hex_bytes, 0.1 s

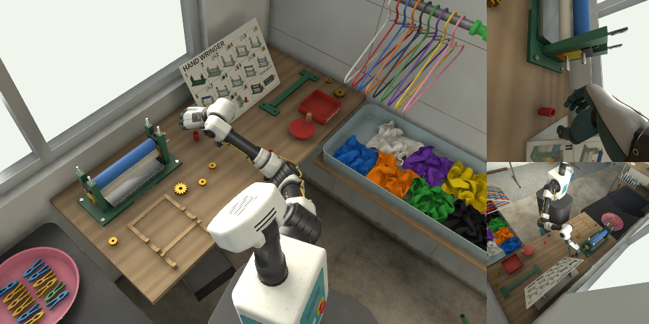R -179 1179 1112, -4 82 57, -100 0 -6, 40, tips 15 19 124, 21 74 125, 4 74 125, -13 75 122, -27 77 109. Base. Camera 1255, 0 78 62, 100 0 0

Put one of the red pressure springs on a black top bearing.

82680283F80080080095F800800800800800800800800800800800800800800800800800800
